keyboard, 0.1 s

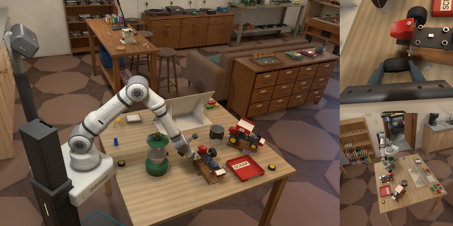R 165 1043 1192, 33 80 51, 65 19 -73, 55. Base. Camera 1148, 3 54 84, 100 -5 0

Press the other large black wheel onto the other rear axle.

> d1 f6 s6 e4 j1 x10
